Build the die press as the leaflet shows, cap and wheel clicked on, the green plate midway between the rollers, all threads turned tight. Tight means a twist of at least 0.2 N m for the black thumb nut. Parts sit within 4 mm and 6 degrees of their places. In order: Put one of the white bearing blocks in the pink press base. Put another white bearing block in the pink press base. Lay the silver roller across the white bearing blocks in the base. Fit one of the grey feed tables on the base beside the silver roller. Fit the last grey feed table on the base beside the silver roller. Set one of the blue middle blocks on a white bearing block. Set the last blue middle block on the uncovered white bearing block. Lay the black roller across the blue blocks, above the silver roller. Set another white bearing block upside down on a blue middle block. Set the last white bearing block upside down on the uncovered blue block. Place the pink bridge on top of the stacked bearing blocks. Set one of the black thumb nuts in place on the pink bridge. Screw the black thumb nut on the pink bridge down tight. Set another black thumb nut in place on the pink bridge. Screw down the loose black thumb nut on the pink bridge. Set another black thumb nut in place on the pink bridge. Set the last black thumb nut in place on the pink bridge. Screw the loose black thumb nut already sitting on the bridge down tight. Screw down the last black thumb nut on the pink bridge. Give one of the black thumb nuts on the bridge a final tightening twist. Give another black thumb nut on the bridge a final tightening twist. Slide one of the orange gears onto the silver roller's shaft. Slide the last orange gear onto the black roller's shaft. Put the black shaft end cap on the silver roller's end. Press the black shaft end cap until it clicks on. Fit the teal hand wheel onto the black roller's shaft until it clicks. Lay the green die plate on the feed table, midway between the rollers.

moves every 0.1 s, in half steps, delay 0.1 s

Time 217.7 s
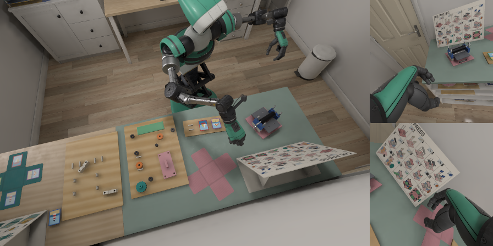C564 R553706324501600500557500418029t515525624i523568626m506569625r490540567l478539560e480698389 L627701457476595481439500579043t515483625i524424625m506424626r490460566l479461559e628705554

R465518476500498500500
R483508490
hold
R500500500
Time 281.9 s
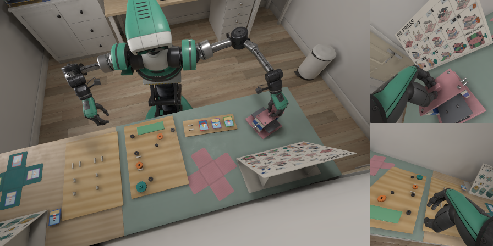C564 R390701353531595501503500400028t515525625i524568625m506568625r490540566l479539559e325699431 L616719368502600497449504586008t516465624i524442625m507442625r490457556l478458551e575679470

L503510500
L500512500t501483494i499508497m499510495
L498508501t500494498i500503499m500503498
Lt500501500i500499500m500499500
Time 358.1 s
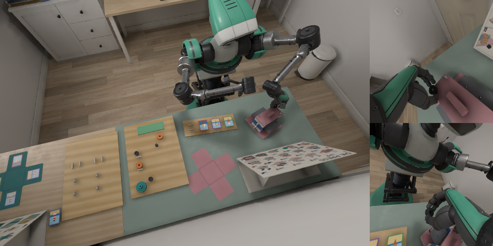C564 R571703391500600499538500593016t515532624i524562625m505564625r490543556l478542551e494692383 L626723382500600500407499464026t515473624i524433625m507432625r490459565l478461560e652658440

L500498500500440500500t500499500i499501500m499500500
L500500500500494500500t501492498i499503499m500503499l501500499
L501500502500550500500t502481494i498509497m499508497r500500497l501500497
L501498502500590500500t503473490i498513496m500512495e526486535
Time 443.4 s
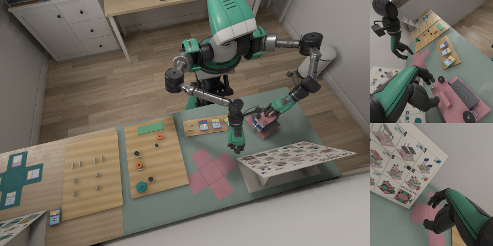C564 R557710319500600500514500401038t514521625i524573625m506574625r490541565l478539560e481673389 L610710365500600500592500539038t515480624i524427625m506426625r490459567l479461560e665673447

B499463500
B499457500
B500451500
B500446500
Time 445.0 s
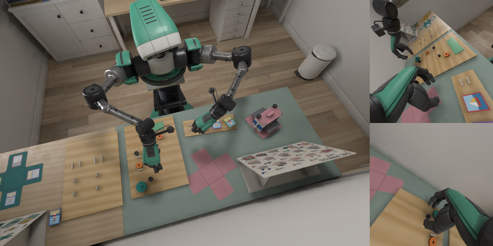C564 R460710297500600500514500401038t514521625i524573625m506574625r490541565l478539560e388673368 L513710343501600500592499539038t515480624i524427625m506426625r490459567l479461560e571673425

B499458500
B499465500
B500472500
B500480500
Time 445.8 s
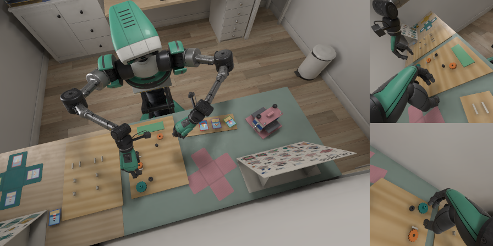C564 R438710291500600500514500401038t514521625i524573625m506574625r490541565l478539560e363673362 L492710337501600500592499539038t515480624i524427625m506426625r490459567l479461560e547673419

hold
hold
hold
R511504482 L486504498
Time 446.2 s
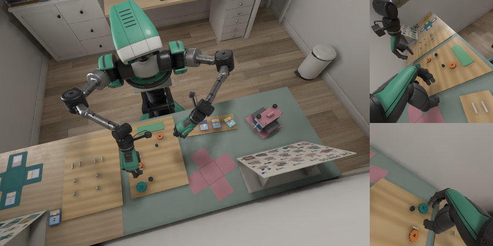C564 R439710292500600500514500401038t514521625i524573625m506574625r490541565l478539560e364673362 L492710338500600500592500539038t515480624i524427625m506426625r490459567l479461560e547673420

R525508464 L471510494
R529512456 L449518485
R526512458 L429524481e471490464
R514506475 L412528478
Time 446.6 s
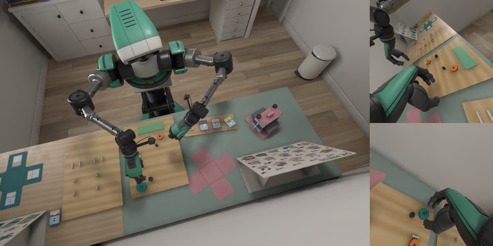C564 R444712284500600501514501401038t514521625i524573625m506574625r490541565l478539560e371675360 L484713335500600500592500539038t515480624i524427625m506426625r490459567l479461560e545673416

R504500492 L405530479
L405530479
L406530477e451498454
L405532476e444496454
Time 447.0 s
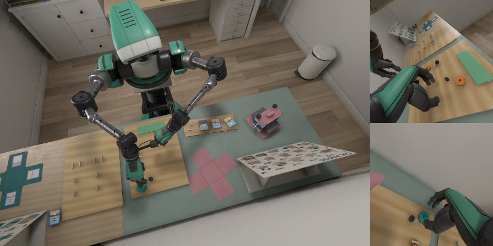C564 R445713282500600500514500401038t514521625i524573625m506574625r490541565l478539560e375676359 L467719331501600501592499539038t515480624i524427625m506426625r490459567l479461560e536672406

L405532476e437500452
L403532477e434504454
L406532477498498501500e436508460
L407530479e433512460
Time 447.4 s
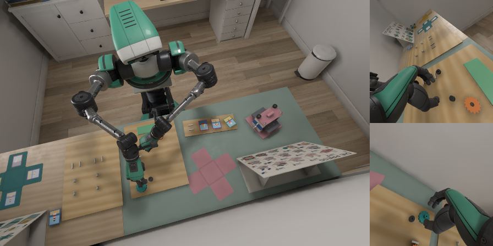C564 R445713282500600500514500401038t514521625i524573625m506574625r490541565l478539560e375676359 L444727325501600501592499539038t515480624i524427625m506426625r490459567l479461560e523672396

L412530478e429516465
L423524480e434516472
L436522485498500501500e445514479
L458512491
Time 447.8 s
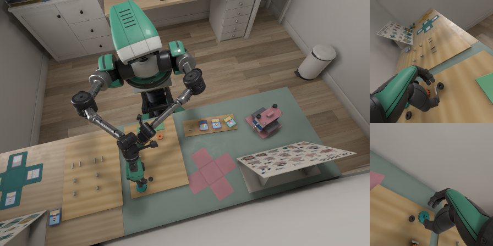C564 R445713282500600500514500401038t514521625i524573625m506574625r490541565l478539560e375676359 L426733321500600501592499540038t515480624i524427625m506426625r490459567l479461560e507675388

L478510497
L490502497
hold
hold
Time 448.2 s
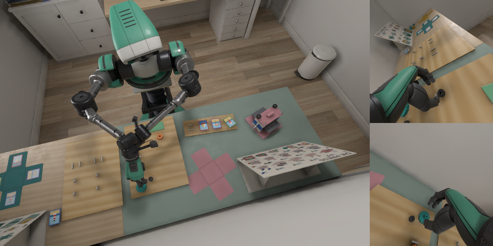C564 R445713282500600500514500401038t514521625i524573625m506574625r490541565l478539560e375676359 L421735319500600500592500540038t515480624i524427625m506426625r490459567l479461560e502677386

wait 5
R500498500
hold
hold
hold
L501514502500502500500
L501530502500504500500
L503546500502506499500
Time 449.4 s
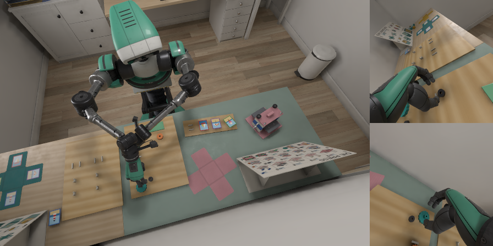C564 R445713282500600500514500401038t514521625i524573625m506574625r490541565l478539560e375676359 L421736320500600500592500539038t515480624i524427625m506426625r490459567l479461560e502678386

L503552500502506499500
L502542503500506500500
L501524502t500498500i500502500m500502500
R501498502 L501512502500500500500t500495500i500504500m500504500
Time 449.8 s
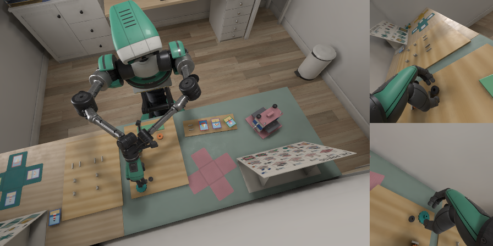C564 R445713282500600500514500401038t514521625i524573625m506574625r490541565l478539560e375676359 L422746320500600501594499535038t515480624i524427625m506426625r490459567l479461560e502684384

Lm500504500
Lt500496500i500504500m500504500
Lt500497500i500504500m500504500
Lt500497500i500504500m500504500
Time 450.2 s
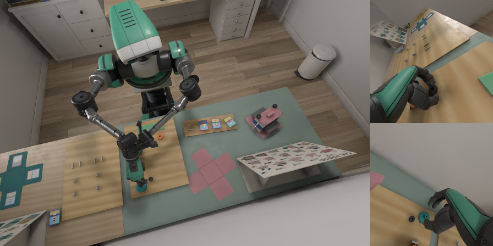C564 R445713282500600500514500401038t514521625i524573625m506574625r490541565l478539560e375676359 L422747320500600501594499535029t515475624i524431625m506431625r490459567l479461560e502685384

Lt500497500i500504500m500504500
L500500500t500497500i500504500m500504500
Lt500497500i500504500m500504500
Lt500501500i500504500m500505500
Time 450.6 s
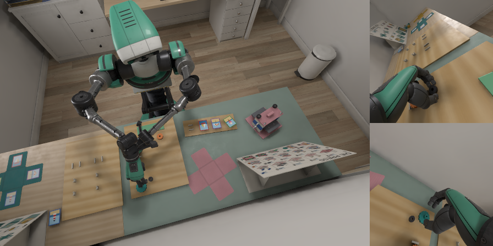C564 R445713282500600500514500401038t514521625i524573625m506574625r490541565l478539560e375676359 L422747320500600501594499535022t515472624i524436625m506435625r490459567l479461560e502685384

Lt500496499i499501499m500501499r500500499
Lt501486496i499505498m500505497r500500497l500500498
Lt502476492i498508497m500508496l500500497
L500498500t503475492i498511497m499510496r500500497l501500497
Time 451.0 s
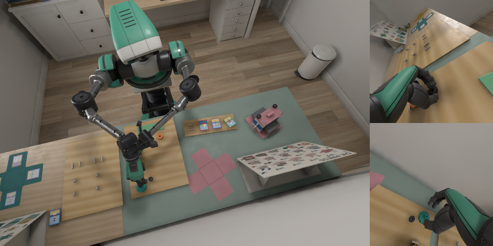C564 R445713282500600500514500401038t514521625i524573625m506574625r490541565l478539560e375676359 L422748320500600501594499535019t515471624i524437625m506437625r490460566l479461559e502685384

L498492501t502477492i498512496m499511496r500500497l501500497e498492501
L498486501i498513496r500500497e497486502
L500472500r500500497l500500498
R500500500 L502458503r500500497l500500498
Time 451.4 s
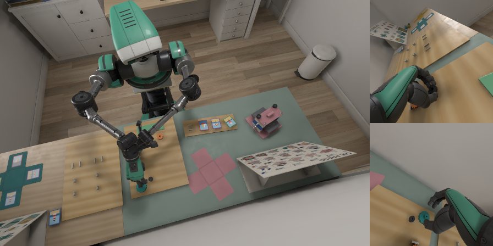C564 R445713282500600500514500401038t514521625i524573625m506574625r490541565l478539560e375676359 L422747320500600501594499535016t516468624i524437625m505437625r490460562l479461556e502683384

R500516500 L512448509
R501532502 L523442518r500499497l500499498
R500558503 L539446533e548460524
R498576501 L553450545e563460535
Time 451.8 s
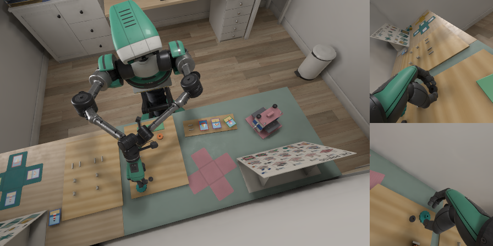C564 R445716282500600500514500401038t514521625i524573625m506574625r490541565l478539560e374677359 L424736322500600501594499535016t516469624i524437625m505437625r490460559l479461553e505678386

R500576500 L564454552t501479492r499499498l500499499e573466541
R501564502e496520495 L569456556e576470548
R500546500 L569462556e570474550
R500524500 L560464550r500498499l500499499e557478547
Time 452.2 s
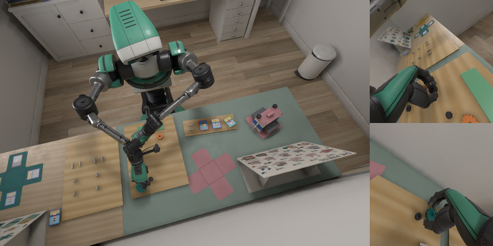C564 R445730282500600500514500401038t514521625i524573625m506574625r490541565l478539560e373683357 L435727331500600500594500535016t516469624i524437625m505437625r490459557l479460552e521670395

R500512503 L544474539
L529484526
L514492512
hold
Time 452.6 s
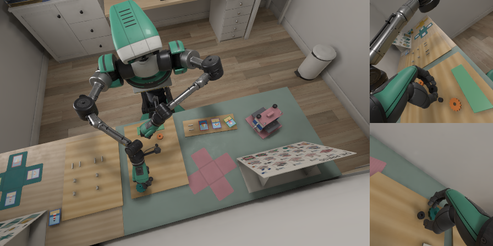C564 R445735282500600500514500401038t514521625i524573625m506574625r490541565l478539560e372684357 L447720341500600500594500535016t515469623i524437625m505437625r490457556l478458551e531667404

hold
L500500500
hold
hold
R500514500500496500500
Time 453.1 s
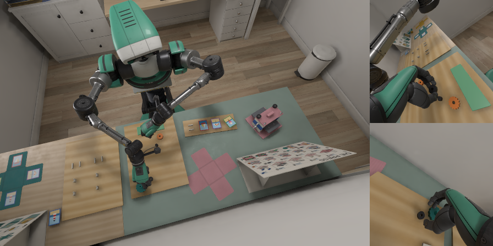C564 R445735282500600500514500401038t514521625i524573625m506574625r490541565l478539560e372684357 L448720341500600501594499535016t515469623i524437625m505437625r490457556l478458551e531667404

R502530499500494500500 Lt500479493
R502546499500492500500
R503550500500492500500
R501540502500494500500
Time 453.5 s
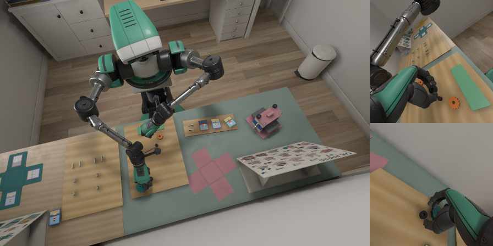C564 R445741282500600500517500402038t514521625i524573625m506574625r490541565l478539560e372687357 L448720341500600501594499535016t515469624i524438625m505437625r490457556l478458551e531667404

R500522500t501504500i500497500m500498500
R500510500t501506500i500495500m500495500
R501504502t500506500i500495500
Rt500505500i500495500m500495500
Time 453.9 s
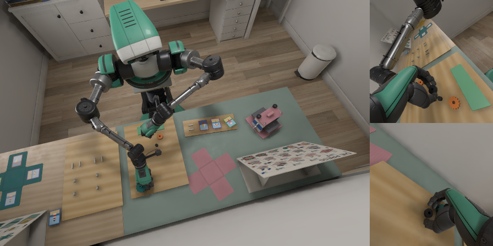C564 R446747282500600500520500402033t515524625i524571625m506572625r490541565l478539560e372690356 L448720341500600501594499535016t514469624i524438625m505437625r490457556l478458551e531667404

Rt500504500i500495500m500495500
R498500501t500504500i500495500m500495500
Rt500504500i500495500m500495500
Rt500499500i500499500m500495500
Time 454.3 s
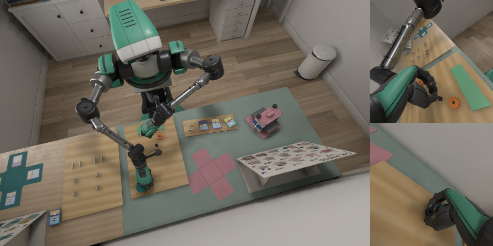C564 R446748282500600500520500402022t515529625i524566625m506566625r490541565l478539560e372690356 L448720341500600501594499535016t514469624i524438625m505437625r490457556l478458551e531667404

Rt500505498i500497499m500498499
R500500500t501516495i499493498m500495497r500500498l501501498
Rt502524492i498490497m500492496r500500497
Rt502518494i499492497m500493497l501501497
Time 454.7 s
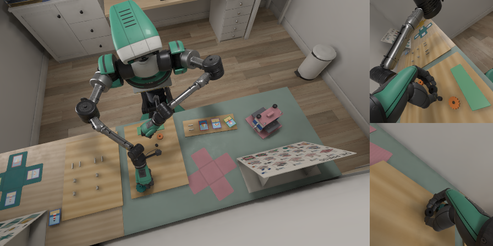C564 R446748282500600500520500402019t515530624i524563625m506564625r490541565l479539559e372690356 L448720341500600501594499535016t514469624i524438625m505437625r490457556l478458551e531667404

Rt502517495i499491497m500492497r500500497
R500498500m500491497r499500497l500500498
R500492500l500500498 L503498500501494502500
R500484500r500500497l500500498 L507498500501488502500
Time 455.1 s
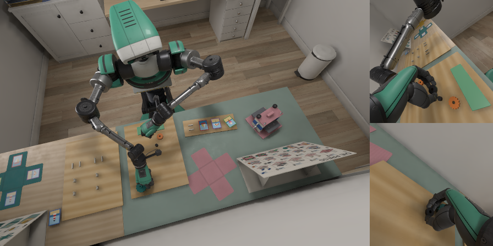C564 R446748282500600500520500402017t515531624i524563625m506564625r490541561l479540556e372690356 L448720341500600501594499535016t514469624i524438625m505437625r490457556l478458551e531667404

R501466502e500480503 L512496499501480504500
R500452503500498500500m499491496r500501497l500501498 L516496498501472504500
R498448507500492500500 L520494500504466505500e510476527
R496452511500484500500 L522494499504464505500e510472530
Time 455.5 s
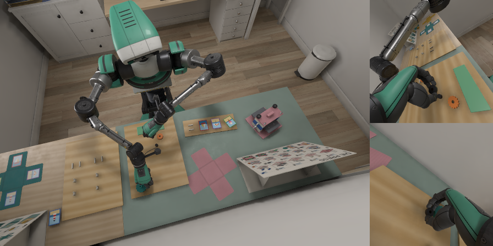C564 R446741282500600500521500402017t515531624i524563625m507564625r490541559l479540554e372686357 L450720341497600502588501548016t514469624i524438625m505437625r490457556l478458551e533666407

R493462518500476500500t503518494r500501498l500501498 L520494497502464506500t503478492e507472530
R491474522500468500500 L520494497502464506500
R491486524500464500500 L522496499502462506500
R491486524500464500500 L522494499502462506500
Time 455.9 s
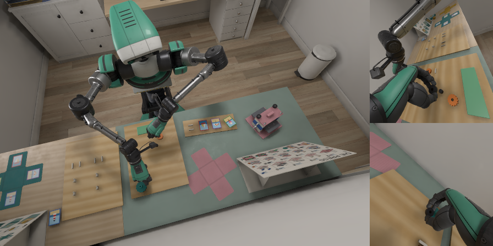C564 R444733285500600500537500407017t516531624i524563625m506564625r490542556l478542552e366684358 L454719341492600503571504570016t514469624i524438625m505438625r490457556l478458551e535660413

R491486524502464499500t502517495m500492497r499501500 L520494497504464505500e502480523
R491486524502462499500 L520494497504464505500e507494517
R491486524500462500500 L520496500504464505500e512502513
R489486526500462500500 L520496500502464506500e516508511
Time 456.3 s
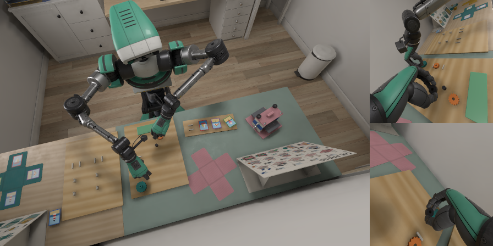C564 R442730291500600500561500421017t516531624i524563625m506564625r490543556l478542551e359686360 L458718340487599502549504587016t515469624i524438625m505438625r490457556l478458551e536656418

R489484526500462500500 L519494499502462506500e516512508
R489486526502464499500 L519494499503462508500e512510506
R491486524502464499500 L520496497505464506500e511508504
R491484524500462500500t502518494 L522494499504464505500e506502505
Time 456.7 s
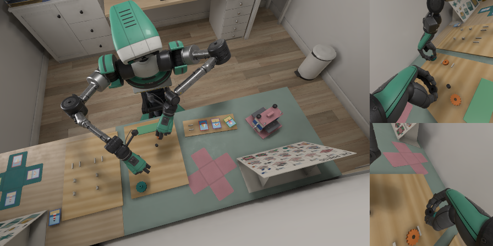C564 R440727296500600500581500441017t516531624i524563625m506564625r489543556l478542551e354688361 L463717340482598500523504597016t515469624i524438625m505438625r490457556l478458551e539658420

R491486524501462502500t501517495 L520496500502462506500e500494507
R491486524501464502500 L520494500502462506500
R491484524500464500500 L520494500504464505500e498496504
R491486524500462500500 L517496500504464505500e500504497
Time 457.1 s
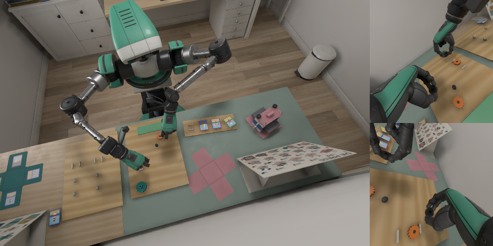C564 R438725300500600500593500462017t515531624i524563625m506564625r489543556l478542551e352689362 L466716339478597497499503600016t515469624i524438625m505438625r490457556l478458551e539657422

R491488524502462499500 L517496500504464502500
R491484524502462499500t502518494m500491496 L519494499504464502500
R489486526500464500500 L516494498504464499500
R489484526500464500500e506494498 L514494499505462496500
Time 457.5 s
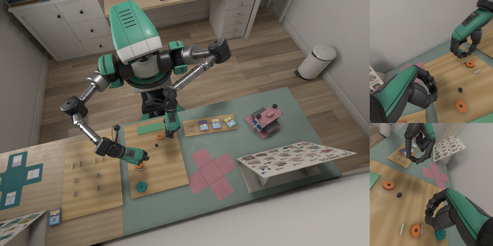C564 R436721306501600500600499493017t515531624i524563625m506564625r489543556l478542551e352690361 L471715339476597493469499595016t515469624i524438625m505438625r490457556l478458551e539657421

R491486524501462502500 L514496499506462495500e479492481
R491486524501462502500 L514496499508464497500e483500477
R492486526500464500500 L514498499506464498500
R491484524500464500500t503520493i498491497 L516494498505464496500
